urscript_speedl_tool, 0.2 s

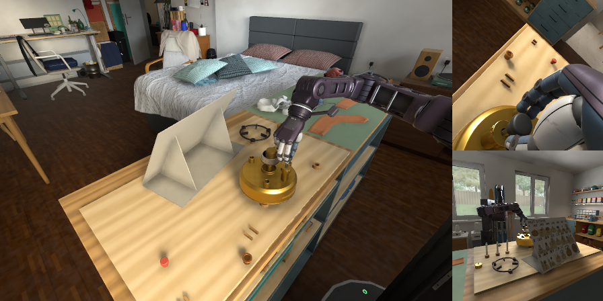R 179 390 519, 3 100 -1, -69 1 -72, 26, tips 13 18 105, 19 57 106, 5 58 105, -9 36 47, -18 35 43. Base. Camera 573, -1 58 82, 100 1 0

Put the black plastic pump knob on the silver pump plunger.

speedl(in_tool([0.000, 0.000, 0.000, 0.00, 0.00, 0.00]), a=5)
rq_move(152)
set_thumb([0.000, 0.000, 0.000])
set_index([0.000, 0.008, 0.000])
set_middle([0.000, 0.005, 0.000])
set_ring([0.001, -0.004, 0.025])
set_little([-0.001, -0.004, 0.011])
set_base([0.000, 0.000, 0.00])
